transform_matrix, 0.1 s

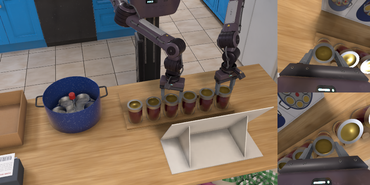R 599 -45 116, 0 0 -100, -44 -90 0, 73. L 598 227 117, 0 0 -100, 19 -98 0, 72. Base. Camera 1648 -399 1115, -74 14 -66, 20 98 -3
right matrix: 0.896 -0.444 0.004 0.599 -0.444 -0.896 0.003 -0.045 0.002 -0.005 -1.000 0.116; gripper: 0.073
left matrix: 0.982 0.189 0.002 0.598 0.189 -0.982 0.001 0.227 0.002 -0.001 -1.000 0.117; gripper: 0.072
base: 0.000 0.000 0.000

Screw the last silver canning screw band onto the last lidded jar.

right matrix: 0.590 -0.808 0.000 0.598 -0.807 -0.590 0.008 -0.044 -0.007 -0.005 -1.000 0.112; gripper: 0.060
left matrix: 0.956 -0.294 0.001 0.597 -0.294 -0.956 -0.001 0.228 0.002 0.000 -1.000 0.113; gripper: 0.059
